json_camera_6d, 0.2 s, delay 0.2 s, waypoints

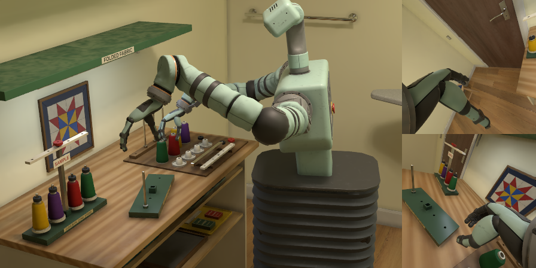R -112 15 2273, 2 100 -1, -99 2 -13, 30, tips 12 18 105, 17 60 105, 4 61 105. L -154 20 1566, 3 94 35, 84 -21 50, 81, tips 13 10 103, 18 -89 104, 3 -90 105. Base. Camera 948, -3 -94 -34
{"right": {"position": [-0.112, 0.015, 2.273], "rotation": [0.126, -0.014, -0.992, -0.992, 0.021, -0.126], "gripper": 0.030, "thumb": [0.012, 0.018, 0.105], "index": [0.017, 0.060, 0.105], "middle": [0.004, 0.061, 0.105]}, "left": {"position": [-0.154, 0.020, 1.566], "rotation": [-0.544, -0.276, 0.792, 0.838, -0.211, 0.503], "gripper": 0.081, "thumb": [0.013, 0.010, 0.103], "index": [0.018, -0.089, 0.104], "middle": [0.003, -0.090, 0.105]}, "base": [0.000, 0.000, 0.000]}

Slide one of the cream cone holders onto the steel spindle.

{"right": {"position": [-0.091, 0.030, 2.374], "rotation": [-0.116, -0.128, -0.985, -0.992, -0.032, 0.121], "gripper": 0.030, "thumb": [0.012, 0.018, 0.105], "index": [0.017, 0.061, 0.105], "middle": [0.004, 0.060, 0.106]}, "left": {"position": [-0.155, 0.021, 1.566], "rotation": [-0.544, -0.279, 0.791, 0.839, -0.206, 0.504], "gripper": 0.081, "thumb": [0.013, 0.010, 0.103], "index": [0.018, -0.089, 0.104], "middle": [0.003, -0.090, 0.105]}, "base": [0.000, 0.000, 0.001]}
